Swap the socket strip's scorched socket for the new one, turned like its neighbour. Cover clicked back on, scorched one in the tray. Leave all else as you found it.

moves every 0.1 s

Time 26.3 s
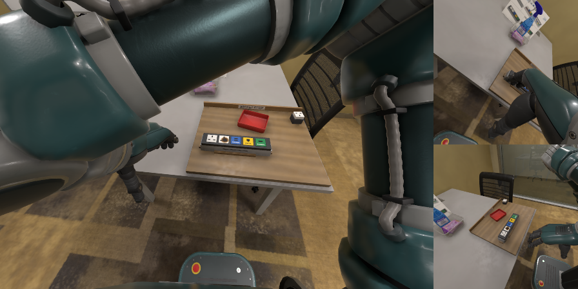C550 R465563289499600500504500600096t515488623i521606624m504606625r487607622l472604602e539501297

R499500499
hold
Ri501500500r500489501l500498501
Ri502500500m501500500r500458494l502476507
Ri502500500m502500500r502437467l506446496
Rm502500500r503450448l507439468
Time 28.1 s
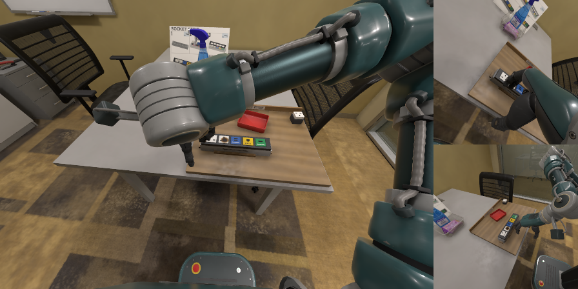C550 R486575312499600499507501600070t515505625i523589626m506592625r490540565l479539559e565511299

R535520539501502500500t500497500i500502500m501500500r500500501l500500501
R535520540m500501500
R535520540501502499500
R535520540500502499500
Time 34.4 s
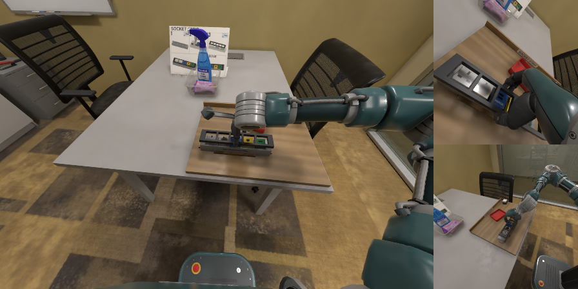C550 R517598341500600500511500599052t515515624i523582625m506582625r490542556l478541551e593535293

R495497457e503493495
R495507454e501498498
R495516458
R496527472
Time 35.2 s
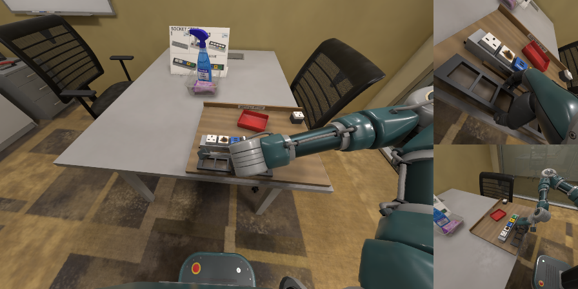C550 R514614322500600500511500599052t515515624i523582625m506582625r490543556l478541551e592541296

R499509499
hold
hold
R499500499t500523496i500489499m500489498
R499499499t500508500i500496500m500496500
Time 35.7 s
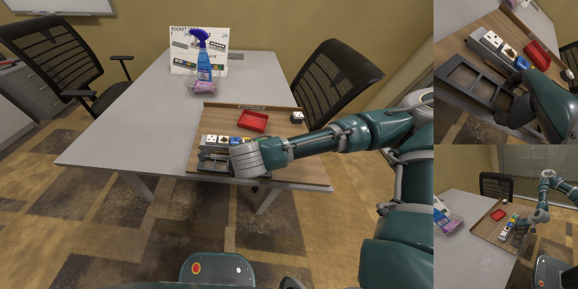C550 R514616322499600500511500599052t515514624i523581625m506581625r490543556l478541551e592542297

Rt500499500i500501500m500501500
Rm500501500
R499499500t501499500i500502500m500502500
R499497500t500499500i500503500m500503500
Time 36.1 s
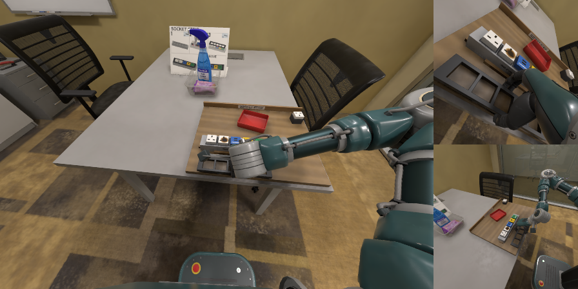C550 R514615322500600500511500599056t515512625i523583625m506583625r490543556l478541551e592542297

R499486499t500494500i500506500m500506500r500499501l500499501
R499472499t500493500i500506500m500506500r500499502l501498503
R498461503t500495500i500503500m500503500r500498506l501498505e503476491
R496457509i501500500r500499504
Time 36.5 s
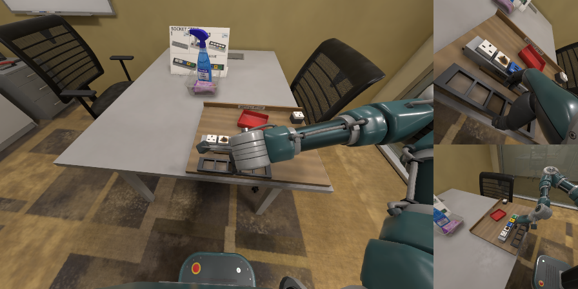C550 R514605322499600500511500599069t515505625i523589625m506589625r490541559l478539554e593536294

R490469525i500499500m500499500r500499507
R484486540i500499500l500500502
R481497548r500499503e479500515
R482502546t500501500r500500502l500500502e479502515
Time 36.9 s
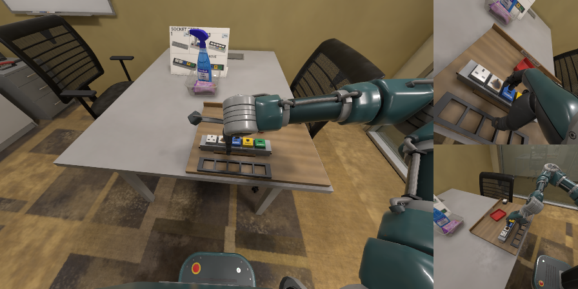C550 R509597337500600499511501599068t515505625i524588625m506588625r490540565l478539557e587532297

R487511533r500500501e484507513
R493520518l501500502
R497522507
R499518501
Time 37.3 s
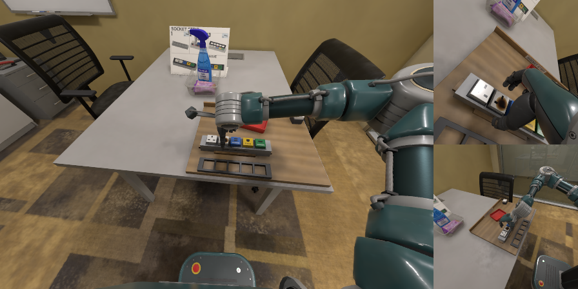C550 R506604347500600499511501599067t515505625i524588625m506588625r490540566l479539559e582536302

R499510499
hold
hold
hold
Rt500504500i500495500m500495500
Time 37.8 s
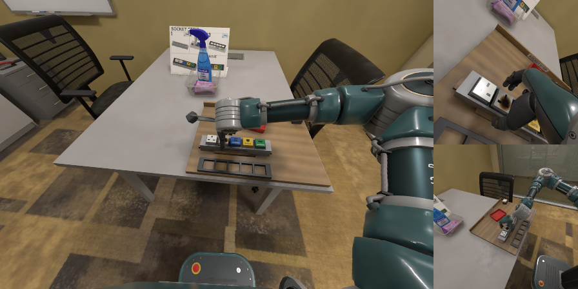C550 R505606347500600500511500599067t515505625i524588625m506588625r490540566l479539559e582538302

hold
Ri500495500m500495500
Rt500503500i500495500m500495500
Rt500504500i500495500m500495500
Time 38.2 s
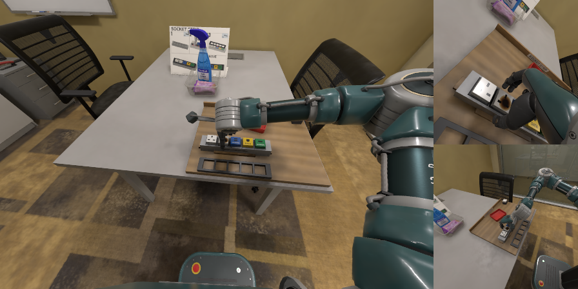C550 R505606347500600500511500599059t515509625i523583625m506583625r490540566l479539559e582538302

Ri500495500m500495500
Rt500504500i500495500m500495500
Rt500504500i500495500m500495500
Rt500504500i500495500m500495500
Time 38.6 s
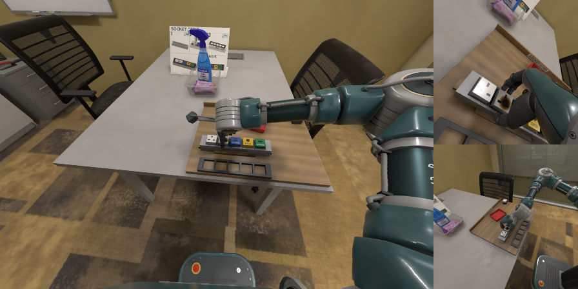C550 R505606347500600500511500599046t515514625i523575626m506575625r490540566l479539559e582538302

Rt500504500i500495500m500495500
Rt500505500i500495500m500495500
Rt500505500i500499500m501500500
Rt500505500i500501500
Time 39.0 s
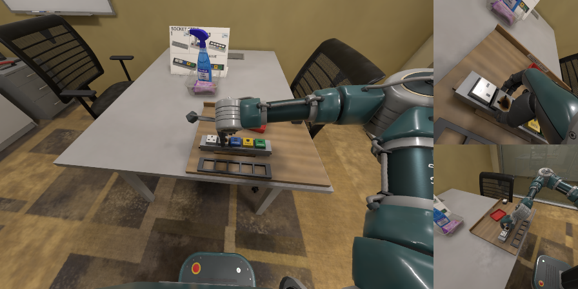C550 R506606347500600500511500599037t515519625i524572626m506572626r490540566l479539559e582538302

Rt500505500
Rt500504499i500495499m500496499
Rt500509498i499491498m499492498r500500498l500501498
Rt501515496i499488498m499490497r500500497l501500497
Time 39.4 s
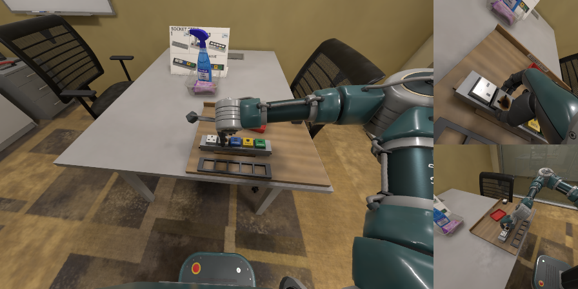C550 R506606347500600500511500599035t515522625i524572625m507572625r490540566l479539559e582538302

Rt501517496l501500497
R499495498m500491497r500500497l501500498
R499487498r500500497l500500498
R499480499l500500498
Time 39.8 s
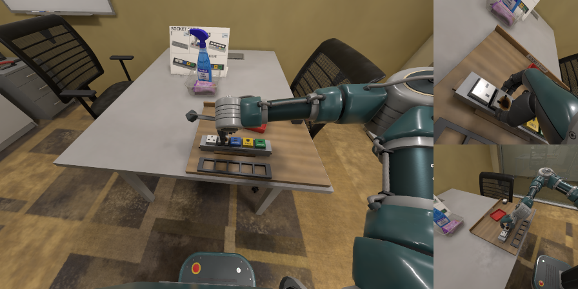C550 R505604347500600500511500599034t516522624i524571626m506571625r490540562l479539555e582537302

R499476499r500500497l500500498
R501471501e503484493
R506465506r500501497l500501498
R516469517
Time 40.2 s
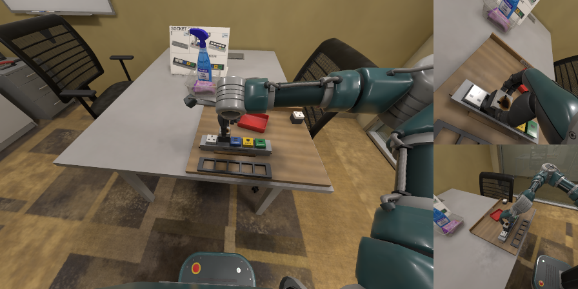C550 R507592349500600500511500599034t515522624i524571626m506571625r490540559l479540553e584530299

R528484531
R537497540500499500500t501517496r500501498l500501499
R540502543e516509492
R539502542501499500500e512509494
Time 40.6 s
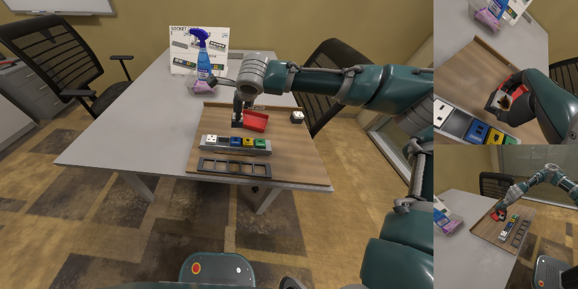C550 R521588364500600499510501599034t515522624i524571626m506571625r490541557l478541552e590533295

R538501542501499500500m499492498r500501499l500501499e508510497
R538503541e504511500
R537506540501499500500e501510502
R528513531
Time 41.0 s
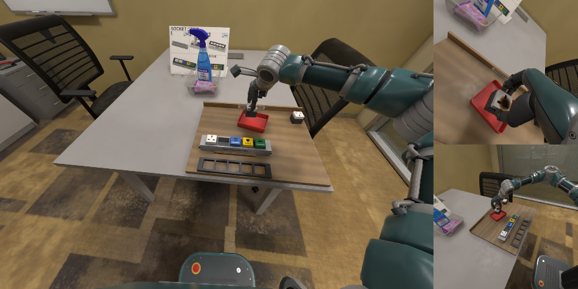C550 R538590382500600499509501600034t515522624i524571626m506571625r490542556l478542551e592536295

R516521517
R505520506
hold
hold
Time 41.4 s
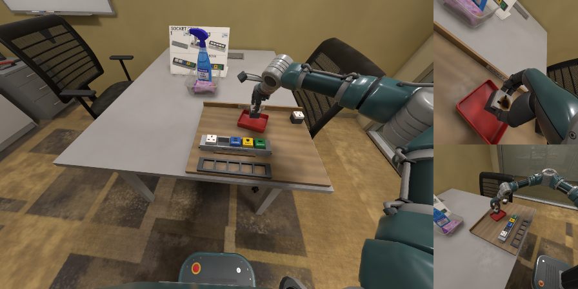C550 R543597387500600500508500600034t515522624i524571626m506571625r490542556l478542551e592540296

hold
R499500499
hold
hold
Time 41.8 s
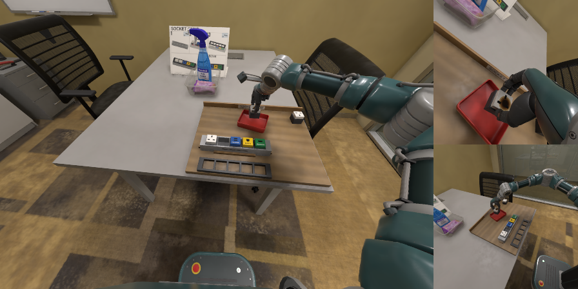C550 R543597387500600500508500600034t515522624i524571626m506571625r490542556l478542551e592540296

hold
hold
R499510499
R499519499
R500520499
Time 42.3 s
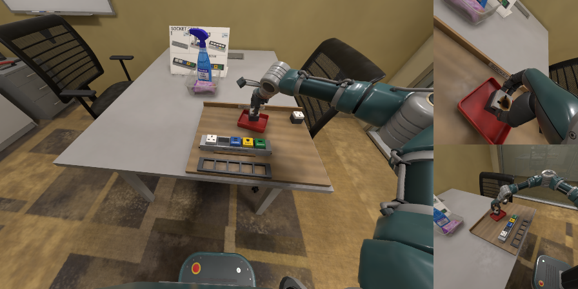C550 R543602387500600500508500600034t515522624i524571626m506571625r490542556l478542551e592543296

R499514499
R499510499
R499507499
R499504499
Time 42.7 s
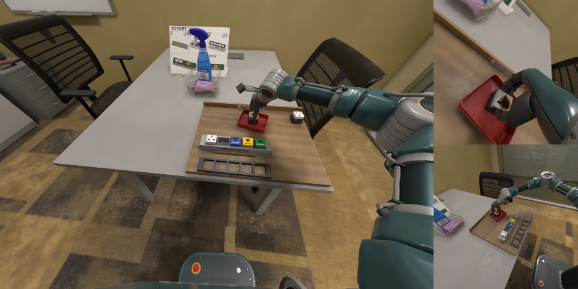C550 R543607387500600500508500600034t515522624i524571626m506571625r490542556l478542551e592545297

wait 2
R499500499t501509499i499495499m500496499
R499499499t501500500i500499500m500499500
Rt500499500i500501500m500501500
Rt500499500i500502500m500502500
Rt500499500i500503500m500503500
R499497499t500498500i500503500m500503500
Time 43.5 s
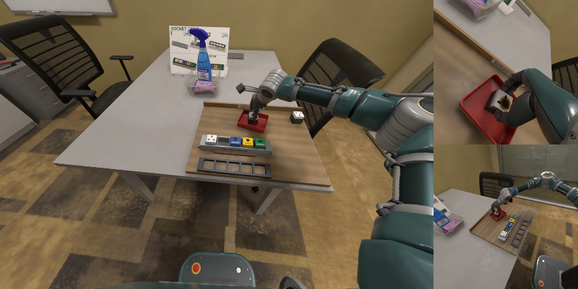C550 R543607387500600500508500600039t515519625i524574626m506574625r490542556l478542551e592545297

R500487499t500492500i500508500m500508500r500500503l501499503e499493500
R502476499t500491500i500510500m500509500r500499504l500499503e501488497
R514473500r500498507l501498506e506489493
R528478501i500503500l500499504
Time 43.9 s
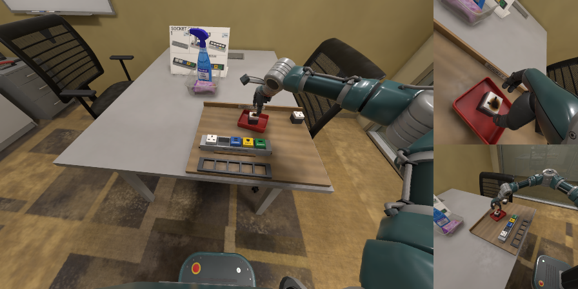C550 R547598387500600500508500600057t515511625i524583626m506583625r490541562l478540555e593541295

R540487502500499500500r500500504l500500503
R545496502r500500502l500500502
R548500502r500500502
R548501502e514505486
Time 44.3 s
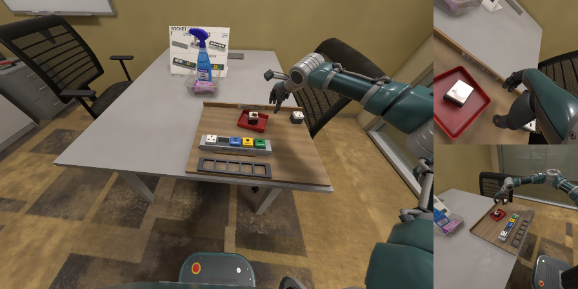C550 R567596388500600500508500600058t515510625i524583626m506583625r490540565l478540558e600543289

R548500502500499500500r500500501l500500501e512504487
R548499502e510506490
R547500502501499500500e508507493
R544501502l501499501
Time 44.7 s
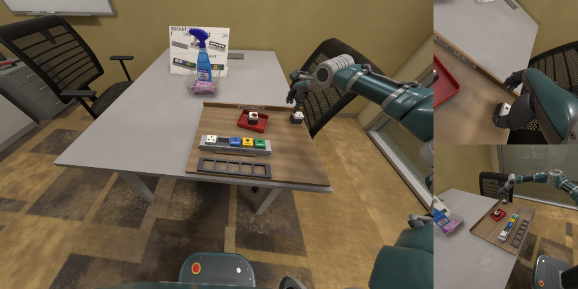C550 R587597390499600500506500600058t515510625i524583626m506583625r490540566l478540559e604545284

R535504501
R524506501
R511504500
R502501499
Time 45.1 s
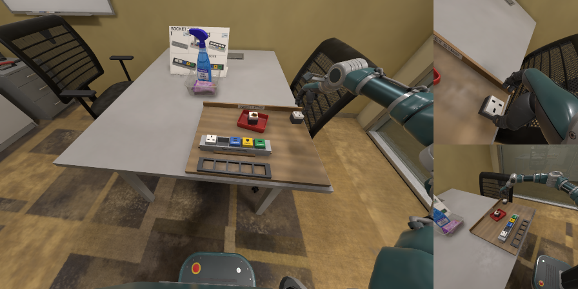C550 R596599390499600500506500600058t515510625i524583626m506583625r490540566l479539560e605547283

hold
hold
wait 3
R498498499
hold
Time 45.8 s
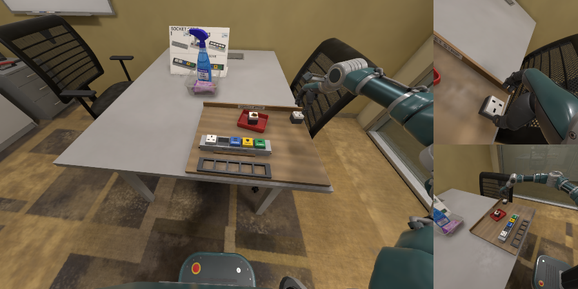C550 R596599390500600500506500600058t515510625i524583626m506583625r490540566l479539560e606547283

hold
hold
R500510495500499500500
R501520493500498500500
R501522494
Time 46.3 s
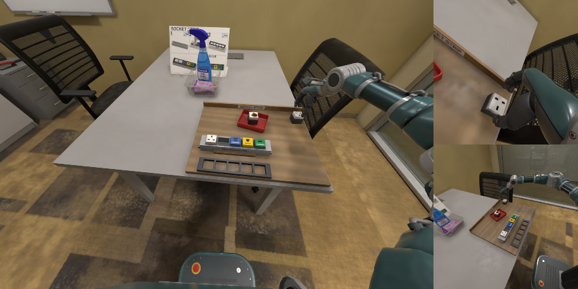C550 R597603389500600500505500600058t515510625i524583626m506583625r490540566l479539560e607549282

R500516497
R499509499
hold
R498499499
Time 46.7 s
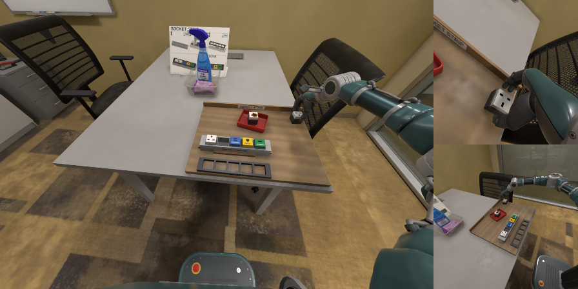C550 R597608388499600500504500600058t515510625i524583626m506583625r490540566l479539560e607551282

hold
Rt500503500i500499500m500497500
Rt500505500i500496500m500495500
Rm500495500
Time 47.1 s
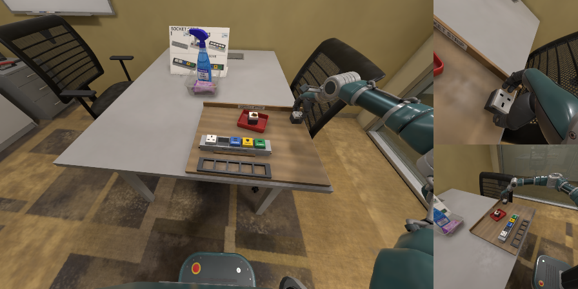C550 R597608388500600500504500600054t515512625i524582626m506581625r490540566l479539560e607551282

Rt500504500i500496500m500495500
Rt500504500i500494500m500495500
Rt500504500m500495500
Rt500504500i500494500m500495500
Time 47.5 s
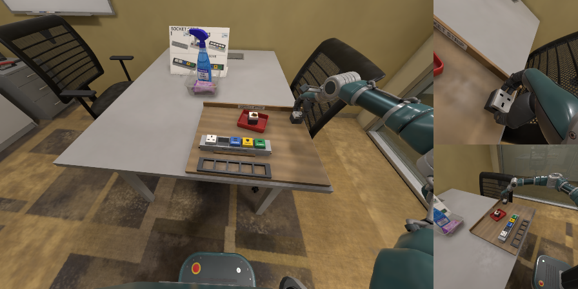C550 R597608388499600500504500600044t515517625i524576626m506575625r490540566l479539560e607551282

Rt500504500i500493500m500495500
Rt499505500i500493500m500495500
Rt499500500i500493500m500498500
Rt500504499i500497499m500498499
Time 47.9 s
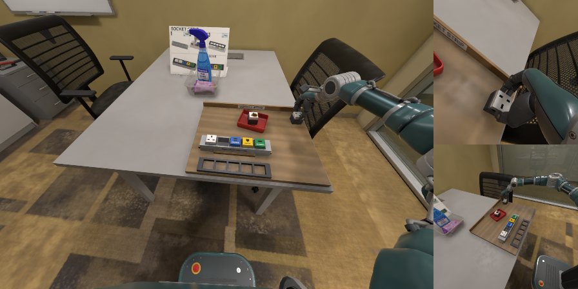C550 R597608388499600500504500600036t515519625i524570626m506570626r490540566l479539560e607551282

Rt501510498i499497498m500497498r500500498l500500498
R499498499t502515497i499496498m500496498r500500497
R499488499t502513498i499495499l501500497
R498476498500499499500i499493499m500494499r500500497e499490501
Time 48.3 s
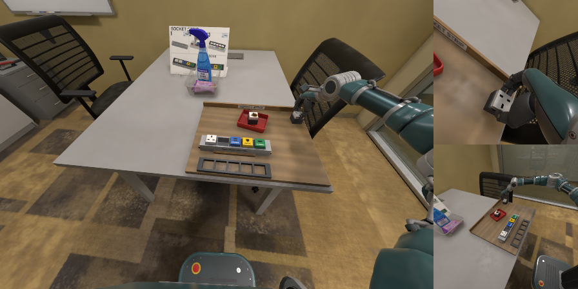C550 R597606388499600500504500600035t515520624i524570625m506570625r490540563l479539557e607551281

R496463497500496499500r500500497l501501497e499485499
R491457495500492500500t500511498
R477468489500480500500t500512498r500500497l500500498
R464485483500467500500m500495498l500500498
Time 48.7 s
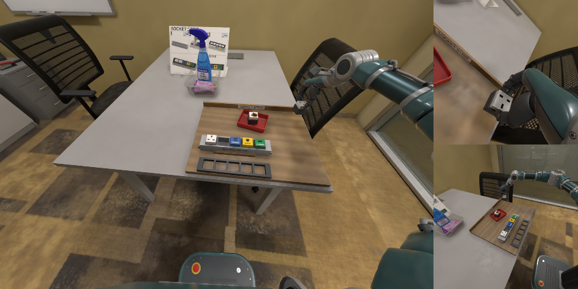C550 R592591386500600500489500599034t515520624i523570626m506570625r491540560l479540554e607545280

R459496480500461500500t501512498r499501497l500500498
R458499480500460500500
R457500480500460500500l500501498e495505506
R457499480500460501500
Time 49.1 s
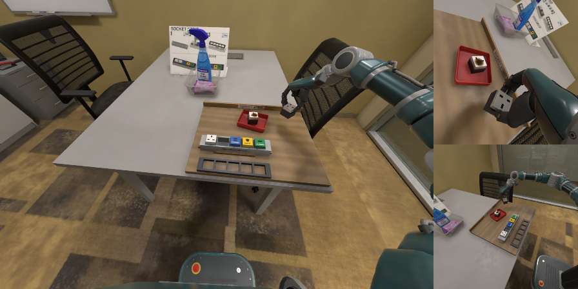C550 R575591378501600500437501577034t515520624i523570626m506570625r490541557l479540552e607548281

R457499479500460501500r500501499l500501499
R457501479500460501500
R457501480500460500500
R458500480500460500500r500501499l500501500e479502522
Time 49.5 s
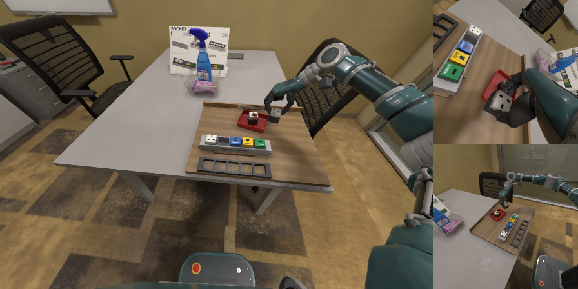C550 R557591370500600501404500529034t515520624i523570626m506570625r490542557l478541551e602551288

R457500480500460500500e476500523
R458500480500460500500e472501526
R458501480499460500500e469503525
R458500480499460500500e466501525
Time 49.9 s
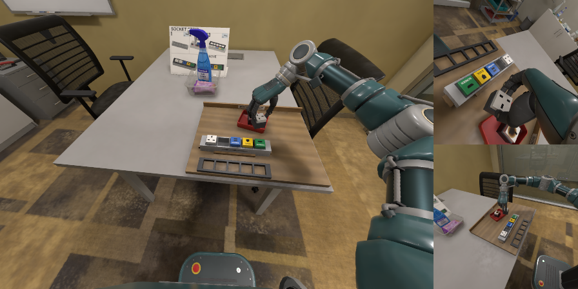C550 R539591362500600501405500470034t515520624i523570626m506570625r490543556l478542551e591551298

R457500480500460500500e463500525
R457500479500461500500e463501522
R458500480500461499500e459499522
R459499480500461500500e459499519
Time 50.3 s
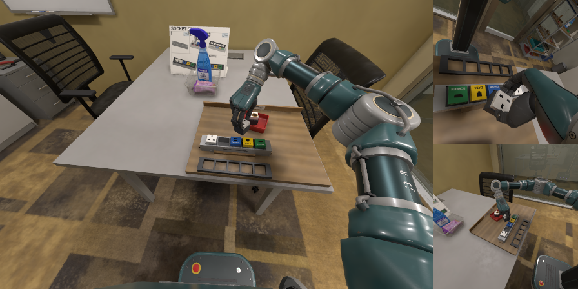C550 R521591354500600501437500422034t515520624i523570626m506570625r490543556l478542551e576551307

R460500480500462500500e459494516
R464501482500466500500e461484512
R472504487500475500500e469484508
R483508491500484500500e480493505
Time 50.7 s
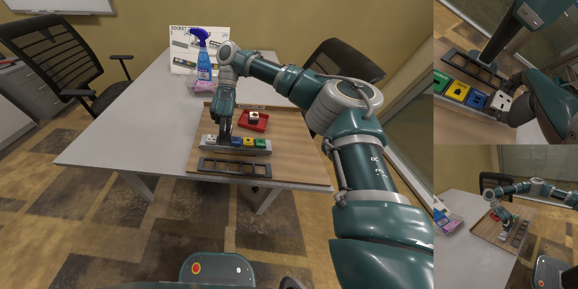C550 R508591347500600500478500402034t515520624i523570626m506570625r490543556l478542551e561545312

R493506496500493500500e490500503
R498502498
hold
hold
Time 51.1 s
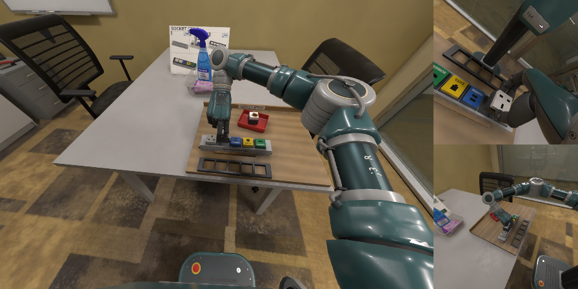C550 R505594346500600500488500401034t515520624i523570626m506570625r490543556l478542551e559545312

R501502500500499500500
R503505501500498500500
R502507501
R500508500
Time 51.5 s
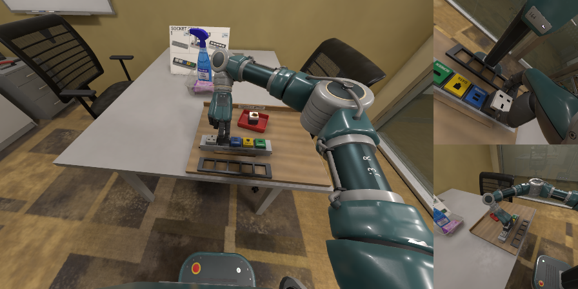C550 R506595346500600500490500401034t515520624i523570626m506570625r490543556l478542551e559546313

R499508499
R499507499
R500506499
R500506499
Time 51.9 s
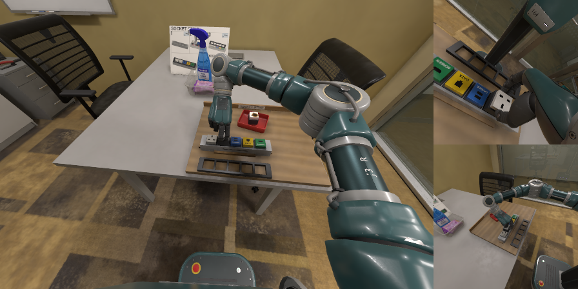C550 R506599346500600500490500401034t515520624i523570626m506570625r490543556l478542551e559548313

hold
hold
hold
R499507499
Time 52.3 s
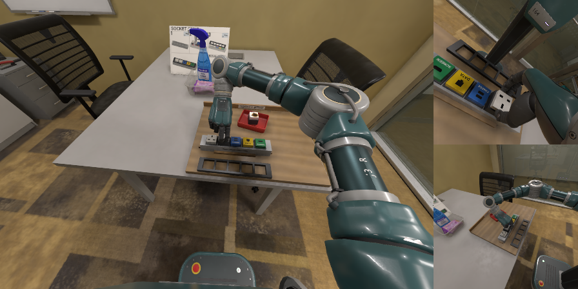C550 R506600346500600500490500401034t515520624i523570626m506570625r490543556l478542551e560549313

R499515499
R499517499
R499512499
R499506499
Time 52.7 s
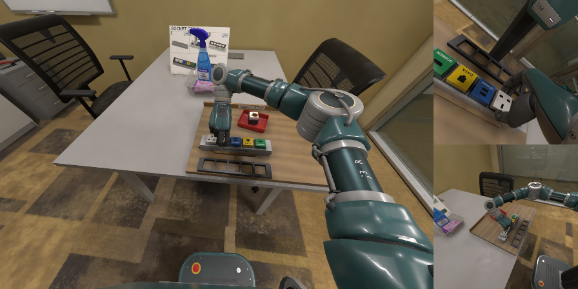C550 R506606346500600500490500401034t515520624i523570626m506570625r490543556l478542551e560552313

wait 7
Rt501506499i500497499m500497499
Rt500499500i500499500m500499500
R500499499i500501500m500501500
Rt500499500i500502500m500502500
Rt500498500i500503500m500503500
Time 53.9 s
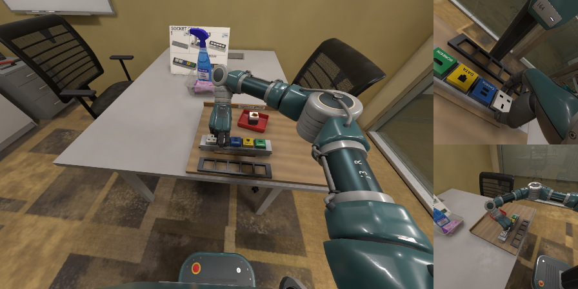C550 R506606347500600500490500401038t515518624i524572626m506572625r490543556l478542551e560553313

R499497499t500497500i500503500m500503500
R499485498t500493500i500509500m500509500r500500503l501498502e499491500
R499474497500504499500t500488500i500514500m500513500r500499504l500499503e501483499
R501476494500518499500t500485500i500517500m500516500r500497504l501498505
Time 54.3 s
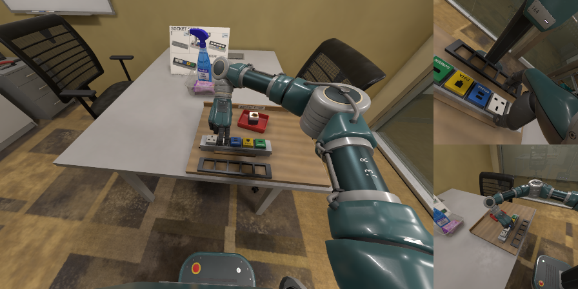C550 R506599346500600500484500401059t515509625i524584626m506583625r490542559l478541553e560549313

R503487490500533500500t500490500r500498505l500500504
R505494488500540500500m500506500r500500504l500500502
R504498487500542500500i500501500r500500504l500500502e545498481
R502499487500543500500e545496477
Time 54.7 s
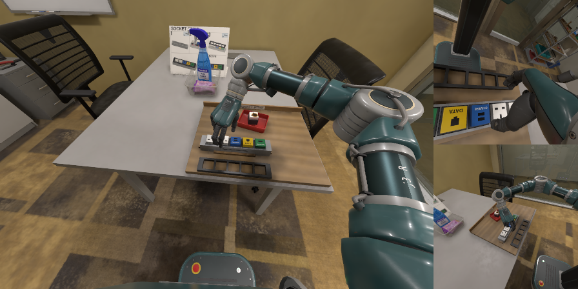C550 R508597341501600501433501426075t515501625i524592626m506591625r490540564l478540557e577547306

R502499487499543501500r500500502l500500502e544496474
R503500487500543501500l500500501
R504501488500542500500r500500501
R503500487500542500500l501499501
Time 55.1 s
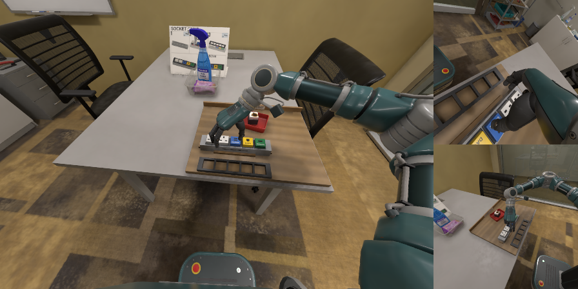C550 R510597337501600500402501480075t515501625i524592626m506591625r490540566l478540559e594545295

R503500487500543501500e529486470
R503500487500543501500e522479472
R502500488500542500500e515473476
R502499488500538500500e508473481
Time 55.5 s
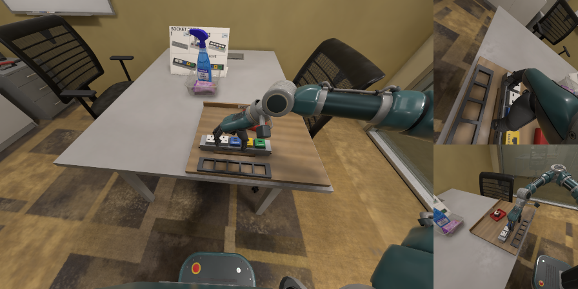C550 R511598332500600500408500540075t515501625i524592626m506591625r490540566l479539559e603537284

R502499489500535500500e504479486
R502500489499535500500e504497493
R502501489499537500500e504514501
R503500489500539500500e498513507
